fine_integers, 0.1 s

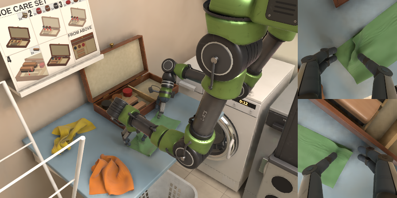R 537 -87 908, 19 16 -97, 64 -77 0, 50, tips 0 -34 146, 12 33 147, -12 33 147. L 485 141 908, 15 -10 -98, -56 -83 0, 50, tips 0 34 146, 12 -33 146, -12 -33 147. Base. Camera -179 808 1815, 53 -61 -59, -75 -66 -1
53716,-8696,90768,-28515,-10395,-3531,5028,0,-3427,14570,1151,3332,14658,-1152,3291,14661,48501,14113,90773,29475,-8948,2600,5014,0,3406,14551,1151,-3324,14638,-1152,-3312,14651,0,0,0

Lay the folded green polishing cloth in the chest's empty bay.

53913,-8859,91610,-28516,-10399,-3530,4987,0,-3495,14582,1151,3326,14650,-1152,3259,14658,48687,14390,91622,29478,-8951,2610,5003,0,3454,14515,1151,-3392,14640,-1152,-3362,14629,-1,1,2
